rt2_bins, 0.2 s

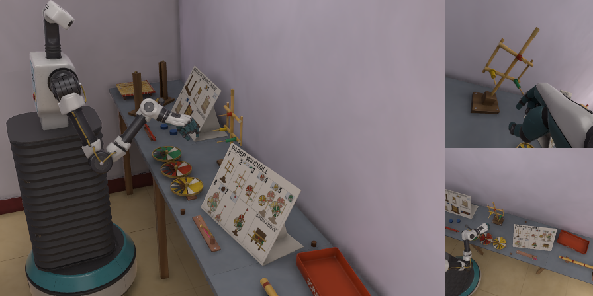R 502 -375 959, 39 -18 -90, 75 -51 42, 17, tips 15 24 125, 15 69 126, 6 44 74, -10 40 66, -21 39 60. Base. Camera -164 -2173 1917, 36 81 -47, 91 -41 1

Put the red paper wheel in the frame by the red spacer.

0 118 131 117 108 143 153 212 128 128 128 128 128 128 128 128 128 128 128 128 128 128 128 128 128 128
